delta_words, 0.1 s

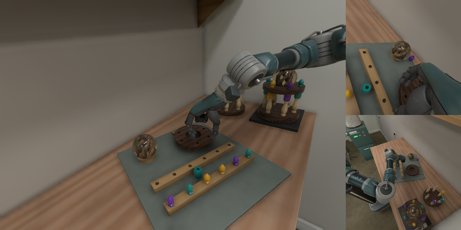R 69 295 447, -1 100 0, -92 0 40, 46, tips 14 16 125, 24 77 126, 6 77 126, -10 41 66, -21 39 59. Base. Camera 421, -4 44 90, 100 9 0

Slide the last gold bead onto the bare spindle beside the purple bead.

R left 21 down 9 near 55 ccw 9 open 1t500499500i500500500m500500500r500500500l501500500 B500500500
